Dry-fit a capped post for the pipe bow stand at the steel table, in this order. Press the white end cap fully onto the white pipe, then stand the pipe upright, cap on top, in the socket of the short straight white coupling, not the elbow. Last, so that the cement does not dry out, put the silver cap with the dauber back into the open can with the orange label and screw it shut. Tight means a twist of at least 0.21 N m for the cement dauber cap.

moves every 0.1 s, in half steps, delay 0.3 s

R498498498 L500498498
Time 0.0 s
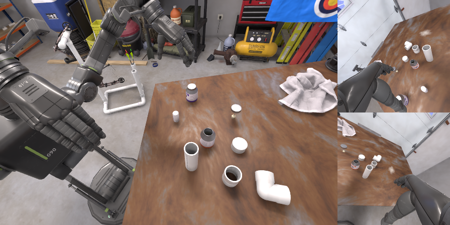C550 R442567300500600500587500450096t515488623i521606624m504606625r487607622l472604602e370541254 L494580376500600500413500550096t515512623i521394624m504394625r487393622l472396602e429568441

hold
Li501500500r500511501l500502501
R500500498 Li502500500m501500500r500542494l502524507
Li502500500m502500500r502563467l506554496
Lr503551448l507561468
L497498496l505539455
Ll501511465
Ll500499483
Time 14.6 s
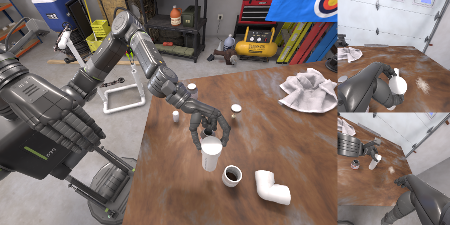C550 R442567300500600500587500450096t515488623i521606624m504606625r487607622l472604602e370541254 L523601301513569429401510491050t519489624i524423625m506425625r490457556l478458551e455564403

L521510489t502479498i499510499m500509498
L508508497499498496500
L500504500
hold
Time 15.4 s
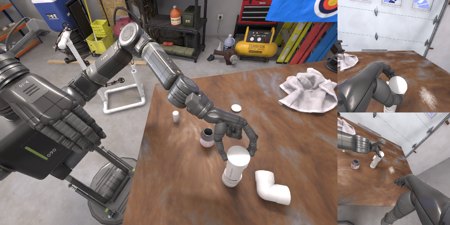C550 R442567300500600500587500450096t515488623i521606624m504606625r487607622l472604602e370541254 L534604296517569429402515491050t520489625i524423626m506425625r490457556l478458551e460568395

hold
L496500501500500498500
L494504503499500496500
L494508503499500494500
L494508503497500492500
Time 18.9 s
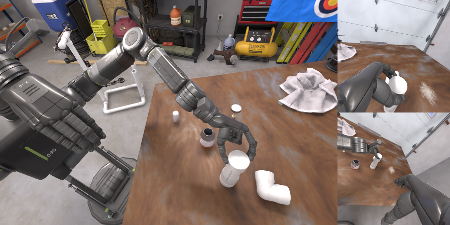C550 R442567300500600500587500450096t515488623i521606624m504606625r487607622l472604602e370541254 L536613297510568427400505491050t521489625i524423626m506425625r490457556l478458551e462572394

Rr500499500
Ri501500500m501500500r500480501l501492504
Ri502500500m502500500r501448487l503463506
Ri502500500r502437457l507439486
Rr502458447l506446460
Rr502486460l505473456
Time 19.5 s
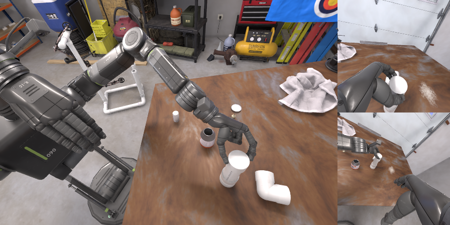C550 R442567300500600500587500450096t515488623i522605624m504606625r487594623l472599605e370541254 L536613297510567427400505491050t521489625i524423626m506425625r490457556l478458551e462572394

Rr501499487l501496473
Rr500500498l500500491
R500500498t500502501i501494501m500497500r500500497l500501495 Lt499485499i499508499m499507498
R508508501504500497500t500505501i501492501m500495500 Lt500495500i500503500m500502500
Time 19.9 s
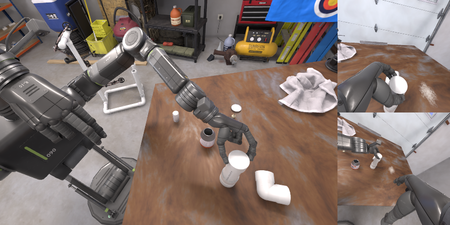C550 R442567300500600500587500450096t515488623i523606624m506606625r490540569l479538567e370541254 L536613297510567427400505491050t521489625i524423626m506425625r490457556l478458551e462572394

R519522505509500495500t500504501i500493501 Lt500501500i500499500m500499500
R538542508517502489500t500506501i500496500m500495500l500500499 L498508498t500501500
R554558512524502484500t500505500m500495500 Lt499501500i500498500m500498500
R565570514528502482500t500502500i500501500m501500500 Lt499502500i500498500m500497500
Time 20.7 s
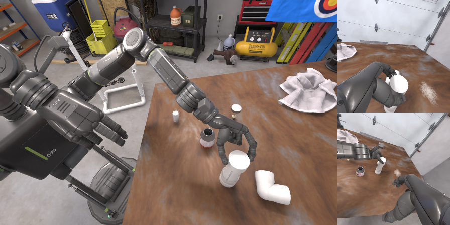C550 R456581304511598518586499449087t515496624i524597625m506599625r490540566l478539560e378549248 L537614297509568427400504491057t521493625i525420626m507422625r490457556l478458551e463572394

R570578520531504479500e541550488 L495458507502498500500t497498500r500500503l501501506
R572578519529504479500e545556491 L496456525508498501500r500500502l500501504
R572580519529502479500 L497466547517496504500r500500502l500501504
R572580519531502479500 L503486572523494507500r500500502l500500502
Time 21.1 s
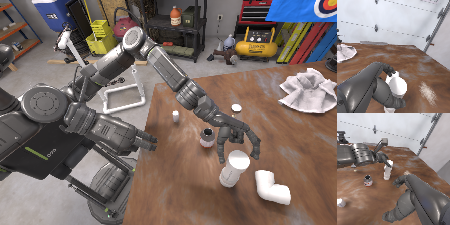C550 R471597309524589538585499448084t515498624i524596625m506597625r490540566l479539559e386559244 L537610297509568427400504491076t516500625i524409626m507409625r490460561l479460555e462570394

R570580522531502481500 L509512586529494508500r500500502
R574580519531504481500 L520528592533494507500r500500502
R574580519529504479500 L528536589533494507500r500500502
R573580517529504479500 L534540588533492507500
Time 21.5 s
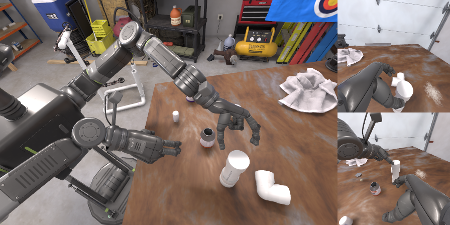C550 R487614314536575555584499446084t515497624i524596626m506597625r490540566l479539559e396574242 L537606309510577437401502488074t515498625i524409626m507409625r490460564l478461559e459568400

R572580519529504479500 L537540585533492507500
R569576518529504479500 L539540585533492507500
R566572518528504482500 L541540585533492507500
R549554513520502485500 L539542585533492507500
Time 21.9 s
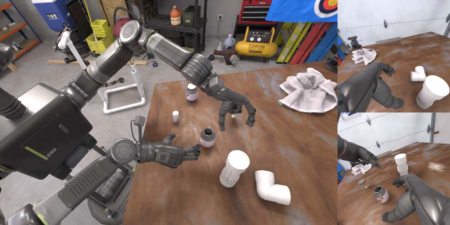C550 R501628318544560567583500445084t515497624i524596626m506597625r490540566l479539559e404590244 L543613326508589454401501484074t515498625i524409626m507409625r490460566l479461559e459569402

R531534507513502490500e507584529 L535542584533492507500
R514514500 L531542582533492507500
R504504497504502497500 L526538575529494506500
L519528558523496505500
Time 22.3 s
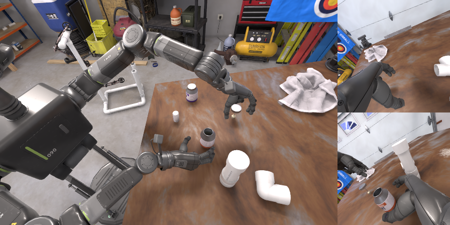C550 R514642323551541576583501444084t515497624i524596626m506597625r490540566l479539559e409615250 L552622345505597476402500479074t515498625i524409626m507409625r490460566l479461559e461572399

L512518537514496502500
L505508517508498501500
hold
hold
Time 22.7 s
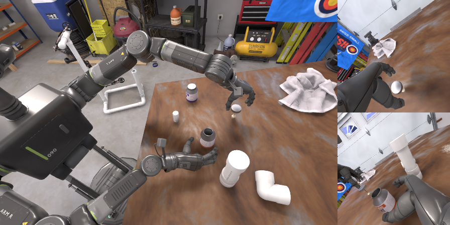C550 R516644323553537577582500443084t515497624i524596626m506597625r490540566l479539559e409621252 L558631362500600498403499474074t515498625i524409626m507409625r490460566l479461559e464577395

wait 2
R496496501
R494494499
hold
R496494499
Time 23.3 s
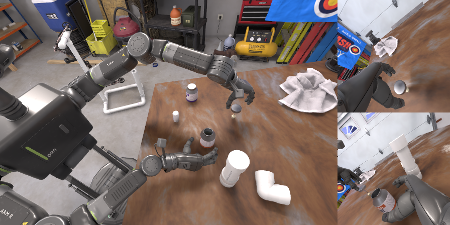C550 R516644323553537576582500443084t515497624i524596626m506597625r490540566l479539559e409621252 L558632363500600500403500474074t515498625i524409626m507409625r490460566l479461559e465577395

hold
hold
hold
R501502504 L496502501t500496500i500504500m500505500
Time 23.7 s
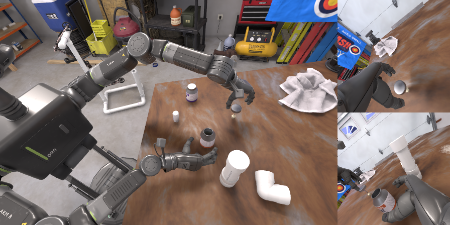C550 R516643323553537576582500443084t515497624i524596626m506597625r490540566l479539559e409621251 L558632363500600500403500474074t515498625i524409626m507409625r490460566l479461559e465577395

R506506511 L496510501t500491500i500508500
R513512520 L496522501t500497500i500503500m500505500
R518514528 L496528501t500497500i500503500m500504500
R519514531 L496524501t500501500i500499500m500501500
R517512530 L496514501t500496500i500502500m500502500r500500499
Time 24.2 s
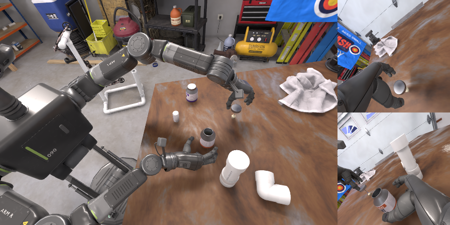C550 R517644324553537576582500443084t515497624i524596626m506597625r490540566l479539559e410622254 L558634363500600500403500474064t515493625i524414626m507413625r490460566l479461559e465578395

R512508523 L496504499t500500499i500501500r499500500
R506504515 Lt500499500i500500499
R501500506 Lt500492499i500504499m500505499r500500499l500500499
Lt500498500i500499500m500501500r501500500l501500500
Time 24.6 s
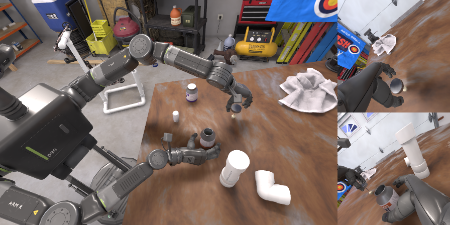C550 R522648331553537576582500443084t515497624i524596626m506597625r490540566l479539559e412624263 L558639364500600500403500474061t515491625i524415626m506416625r490460566l479461559e465579396

Li500501500m500499500
Lr500500501l500500501
hold
Rt500505500i500496500m500495500 Lt500495500i500505500m500505500
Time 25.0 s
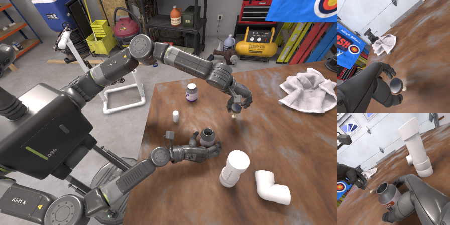C550 R522649332553537576582500443084t515497624i524596626m506597625r490540566l479539559e413624264 L558639364500600500403500474054t515487624i524417625m506419625r490460565l479461559e465579396

Li500505500
Rt500505500i500496500m500495500 Lt500495500i500505500m500505500
Rt500505500i500496500m500495500 Lt500496500i500505500m500505500
Rt500505500i500496500m500495500 Lt500496500i500505500m500505500
Rt500505500i500496500m500495500 Lt500496500i500505500m500505500
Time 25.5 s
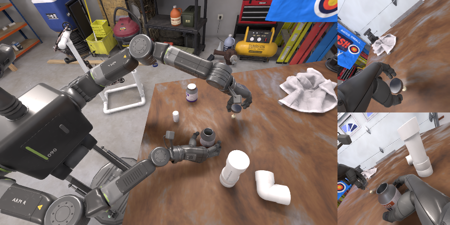C550 R522649332553537576582500443076t515502624i523593625m506592625r490540566l479539559e413624264 L558639364500600500403500474049t515485624i524421625m506421625r490460566l478461560e465579396

Rt500505500i500495500m500495500 Lt500496500i500504500m500505500
Rt500504500i500495500m500495500 Lt499500500i500504500m500505500
Rt500504500i500495500m500495500 Lt500501500i500504500m500500499
Rt500504500i500495500m500495500 Lt500496499i500501500m500501499l501500499
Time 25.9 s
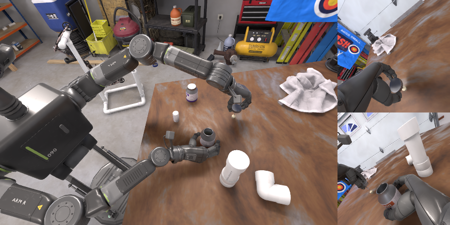C550 R522649332553537576582500443065t515507624i523588625m506586625r490540566l479539559e413624264 L558639364500600500403500474040t515481624i524427625m506427625r490460566l478461560e465579396

Rt500504500i500495500m500495500 Lt501490499i500501500m500502499r500500498l501500498
Rt500499500i500495500m501500500 Lt501487498i500502499m500505499r500500497l501500497
Rt500502500i500499500m500499500 Lt501491499m500504499r500500497
Rt500508500i500498500m500497499r500500498l500500499 Li499504499m500506499r500500497l500500497
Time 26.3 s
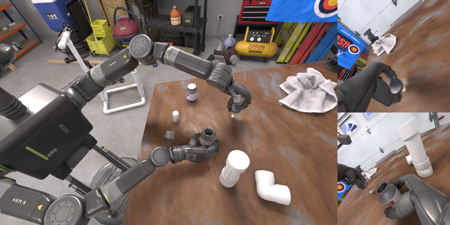C550 R522649332553537576582500443057t515510624i523582625m506582625r490540566l479539559e413624264 L558639364500600500403500474039t515483624i524429625m506428625r490460566l479461560e465579396

Rt500513499i500497500m500494499r500500497l500500497 Lr500500497
Rt500513499i500496500 Lt500492499r500500497l500500498
Rt500513499i500494499m500494499r500500497l501500497 L498494498r500500497l500499498
Rm500493499r500500497 L496488499
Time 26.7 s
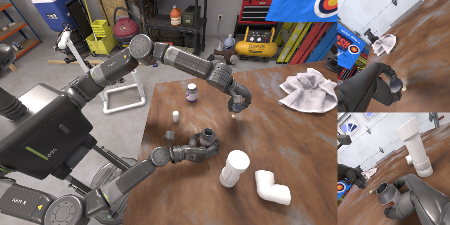C550 R522649332553537576582500443056t515510624i524581626m506581625r490540566l479539559e413624264 L558639364500600500403500474037t516480624i524428625m507428625r490460563l479460557e465579396

Rl501501498 L489476496500498500500r500499498l500499498
Rr500500497l500500498 L478460489500494500500
L464446475500490500500
Ri499494500r500501497l500500498 L448436463500486500500r500499498l500499498
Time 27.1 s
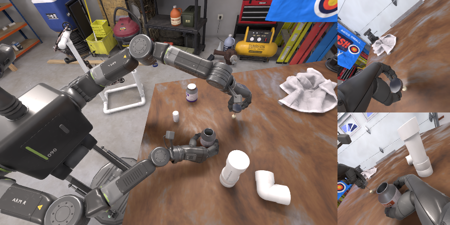C550 R522649332553537576582500443054t515512624i524581625m506581625r490540562l479539555e413624264 L558638363500600500403500474037t516480624i523428625m507428625r490460559l479460554e465578396

L436432455502482500500e479458493
L432432450502482500500e483466493
Rt501512499r500501498l500501499 L429438444500480500500t500490498r499498499e490478489
L426446443500480500500t500489498i500504499m499506498e494486487
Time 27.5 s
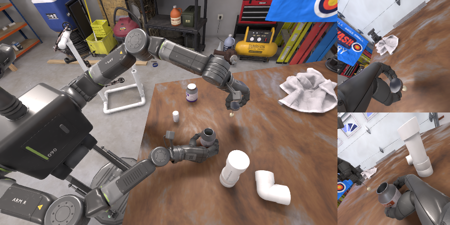C550 R522649332553537576582500443054t515512624i524581625m506581625r490540559l479540553e413624264 L552629359500600500405500468037t516480624i523428625m507428625r490459558l478459552e462572395

L426456441500480502500t500488498i500505500e499492480
Rr499501499l500501499 L425464435500482502500m500507498e502496473
L434482439500484502500e506502471
L445500446500486500500i499505499e512516474
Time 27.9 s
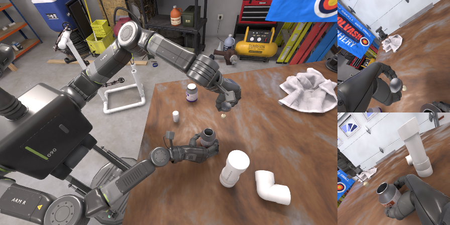C550 R522649332553537576582500443054t515512624i524581626m506581625r490541557l478541552e413624264 L537616347501600500412501453037t515480624i524428625m506428625r490457556l478458551e459566393

L462510463500490500500e515522481
L479510479e513518490
L491506491500498502500
hold
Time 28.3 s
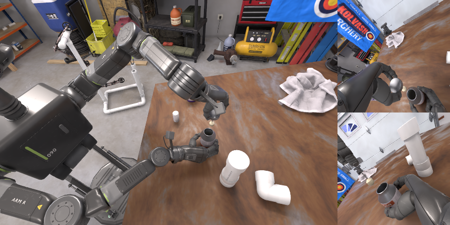C550 R522649332553537576582500443054t515511624i524581626m506581625r490542556l478542551e413624264 L525613336500600500417500444036t515480624i524429626m507428625r490457556l478458551e460566389

hold
hold
hold
Rt501515498i499493499m500492498r500501500 L498502500498500498500t501485497i500506498m499508497
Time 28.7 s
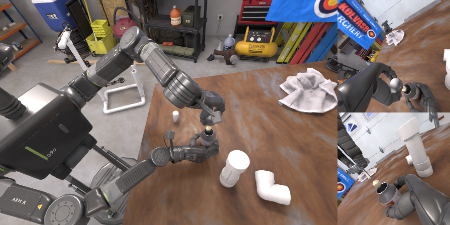C550 R522649332553537576582500443054t515511624i524581626m506580625r490542556l478542551e413624265 L523615334500600500418500442036t515480624i524429626m507428625r490457556l478458551e462569387

Rt502525496i499488498m499488497l500500501 L498510498t502476494i499510497m499512496l500500501
Rt502530494i499485498m499485496 L498528498t502471492i499513497m499515495
Rt502531494i499485498 L498542498500500498500
Rm500485497l501500499 L498554500m500515495l501500500
L498556500i498513497
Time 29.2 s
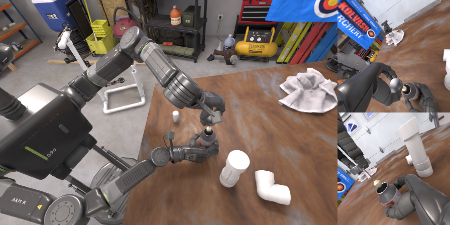C550 R522649332553537576582500443053t516512624i523580625m506580625r490543556l478542551e413624265 L523616334500600499418500442035t515479624i524429625m506429625r490457556l478458551e462570388

L498550500
L496544499
Rt502532493i499484498m500484496 L496530499
L496520499500502500500
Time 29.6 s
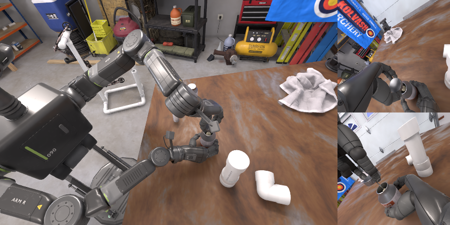C550 R522649332553537576582500443053t515512624i523580625m506580625r490543556l478542551e413624264 L523626334501600499418500442035t515479624i524430625m506429625r490457556l478458551e463572389

L498508500500510500500
L498502500500520500500
L498498500498542500500e498512543
L498498498500564500500
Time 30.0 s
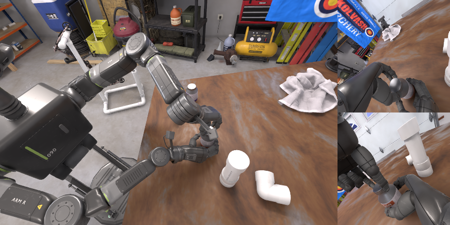C550 R522649332553537576582500443053t515512624i524580626m507580625r490543556l478542551e413624264 L523634333501600499418500443035t515479624i524430625m506429625r490457556l478458551e465575389

L498498500500578500500
L498498498500582500500t501470491
L500498498498584500500e485514563
L500498498498584500500e486508551
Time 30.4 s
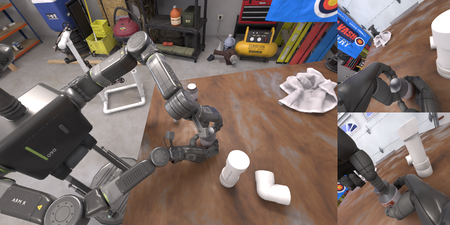C550 R522649332553537576582500443053t516512624i524580626m507580625r490543556l478542551e413624264 L523635333500600499406500467035t516480625i524430625m506430625r490457556l478458551e464577397

L498498498500584498500
L498498498500584498500e492510529
L497498496500584500500
L500498498500584500500
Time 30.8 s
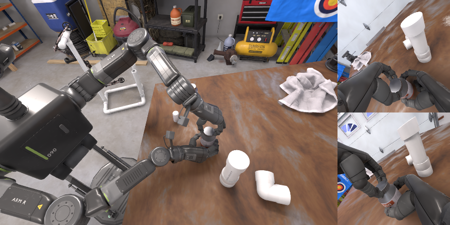C550 R522649332553537576582500443053t516512624i524580626m507580625r490543556l478542551e413624264 L524635333499600499405499532035t516480625i524430625m506430625r490457556l478458551e461580411

L497500496500584500500e515536494
L498500498498584500500e516516475
L495498497500584500500e520508458
L497498496500580500500
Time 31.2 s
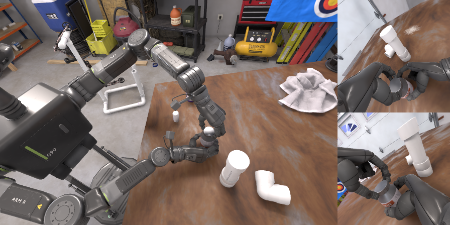C550 R522649332553537576582500443052t516513624i524580626m507580625r490543556l478542551e413624264 L524635333499600500439500579035t516480625i524430625m506430625r490457556l478458551e462585413

L495498497500564500500
L495498497498544500500
L493498497500524500500
hold
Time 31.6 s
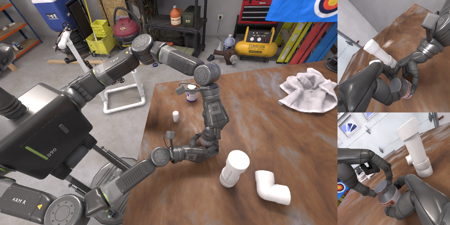C550 R523649332553537576582500443052t516513624i524580626m507580625r490543556l478542551e413624264 L524635333499600500484500599035t516480625i524430625m506430625r490457556l478458551e465586407

hold
hold
Rt500531493i499483497m499483496 Lt499478495i499509498m500511497
Lt500492499i500503500m500504499
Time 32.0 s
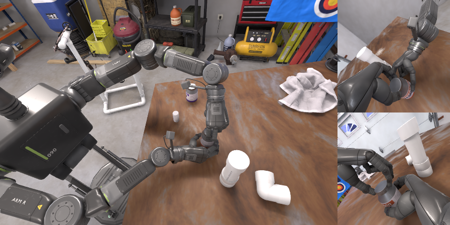C550 R523649332553537576582500443052t516513624i524580626m507580625r490543556l478542551e413624264 L524635333499600500505500600035t516480625i524430625m506430625r490457556l478458551e467588403

Lt500501500i500499500m500499500
Lt500501500i500499500
Lt499501500i500498500m500498500
Lt499501500i500497500m500497500
Lt499504499i500494500m500494500r500501501l500501501
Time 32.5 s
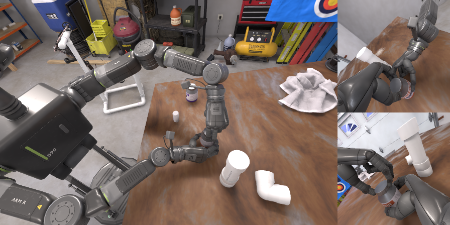C550 R522648332553537576582500443052t516513624i524580626m506580626r490543556l478542551e413624264 L524635333499600500505500600038t517482625i524429625m506429625r490457556l478458551e467588403

Lt498506499i500492500m500492500r500500503l500500503
Lt498505499r500502506l501502505
Lt499502500r500501503l500501503
Lt499499500r501503504l501503504
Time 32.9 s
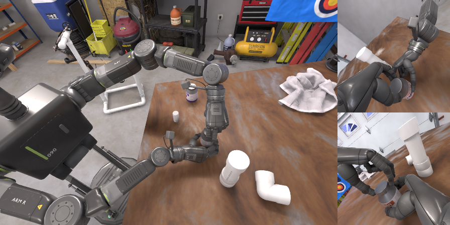C550 R522649332553537576582500443052t515513624i524580626m506580626r490543556l478542551e413624264 L523635332499600500505500600044t517485625i524426625m506426625r490457556l478458552e467588402

Lr500502503
L498498500500498500500l501501503
L498496500500486500500r500500502
L496496503500470500500
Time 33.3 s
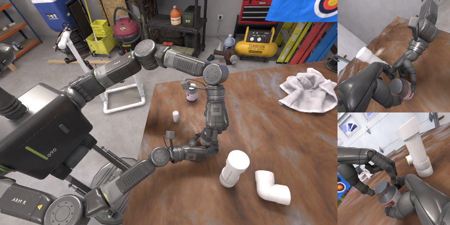C550 R522649332553537576582500443052t515512624i524580625m506580626r490543556l478542551e413624264 L523635332499600500505500600054t515489624i524420625m506419625r490460562l478461557e467588402

L494494503500448500500r500499501l500499501
L496496503502428500500r500499501
L496496501500416498500
L496496499500414498500r500500501e470436513
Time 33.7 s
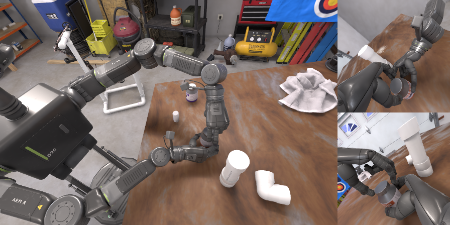C550 R522649332553537576582500443052t515512624i524580625m506580626r490543556l478542551e413624264 L524635333499600500491500600053t515488624i524420625m506419625r490460565l479461559e464586407

L496496499500414500500
L498496498500416500500
L498498498500414500500e476426451
L498496500500414500500e488452451
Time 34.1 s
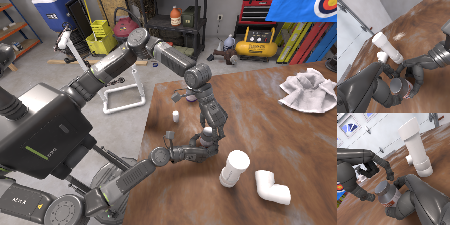C550 R522648332553537576582500443052t515512624i524580625m506580626r490543556l478542551e413624264 L523635333499600500438500578053t515488624i524420625m506419625r490460566l479461560e458574411

L498496500500414500500e506488459
R498498500 L498498500500412498500e520514460
L498498500502412498500e530528457
L498496500500416500500e531532451
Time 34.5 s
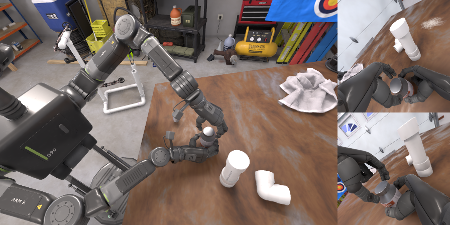C550 R522648332553537576582500443052t515512624i524580625m506580626r490543556l478542551e413624264 L523635333499600500405499530053t515488624i524420625m506419625r490460566l479461560e456564402

L498498498500432500500e525528454
L496498499500450500500e519524465
L496496499500472500500
hold
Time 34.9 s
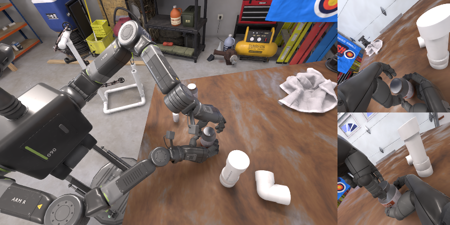C550 R523649332553537576582500443052t515512624i524580625m506580626r490543556l478542551e413624265 L524635334500600500404500471053t515488624i524420625m506419625r490460566l479461560e461569393

hold
hold
hold
Lt500495500i500505500m500504500
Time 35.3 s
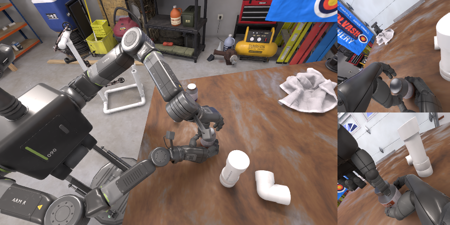C550 R522649332553537576582500443052t515512624i524580625m506580626r490543556l478542551e413624264 L524635334500600500411500455053t515488624i524420625m506419625r490460566l479461560e462570390

Lm500505500
Lt500495500i500505500m500505500
Lt500496500i500505500m500505500
Lt500496500i500505500m500505500
Lt500501500i500505500m500505500
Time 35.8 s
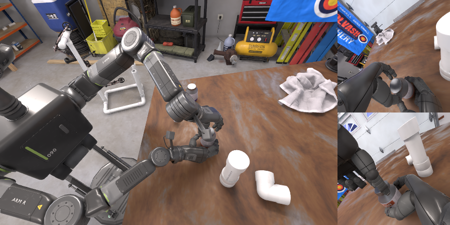C550 R523649332553537576582500443052t515512624i524580625m506580626r490543556l478542551e413624264 L524635333500600500411500455044t515483624i524424625m506424625r490460566l479461560e462570390

Li500506500m500505500
Lt500499500i500501500m500501500
Lt501489499i499504499m500503499r500500499l500500499
Lt502477496i499508498m500507497r500500497l500500497
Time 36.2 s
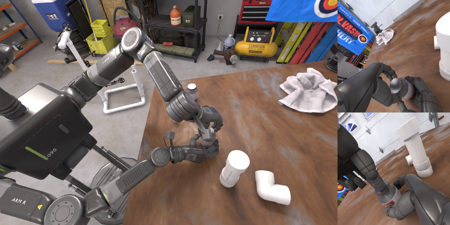C550 R522649332553537576582500443052t515512624i524580625m506580626r490543556l478542551e413624264 L524635334500600500411500455040t515484624i524429626m506429625r490460566l479461560e462570390

Lt503470492i498514496m499512495l501500497
Lm499512495r500500497
L498496500500504500500t502471492i498516496m500514495r500500497l501499498
L498496500500516500500l501500498
